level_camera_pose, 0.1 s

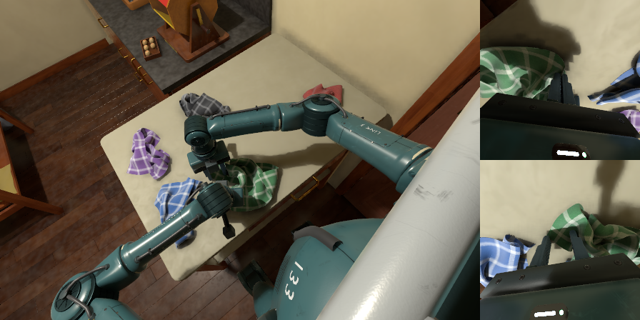R -137 660 274, 5 99 -14, 93 0 37, 38. L -100 659 198, -2 95 32, -100 -1 -1, 2. Base. Camera 1505, -8 90 43, 100 9 0
R466665318505599486593500537038 L475665299498595532400499499002 B500500500

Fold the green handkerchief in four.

R466666318 L475665300498595532400499499000
